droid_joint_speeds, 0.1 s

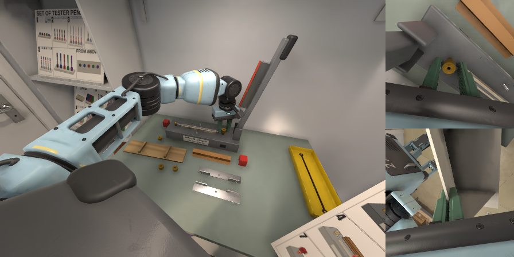R joints 154 65 -110 107 -40 107 -8, 353 -311 281, -41 28 -87, 72 -49 -50, 3. L joints 121 26 -104 61 102 -81 80, 644 218 90, 2 -5 -100, -73 69 -5, 30. Torso joints 425. Base. Head 37 39. Camera 173 51 485, 62 46 -63, 60 -80 0

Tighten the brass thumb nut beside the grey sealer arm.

[0.00, 0.00, 0.00, 0.00, 0.00, 0.00, 0.00, 1.00, 0.00, 0.00, 0.00, 0.00, 0.00, 0.00, 0.00, 0.73, 0.000, 0.000, 0.000, 0.00, 0.00, 0.00]
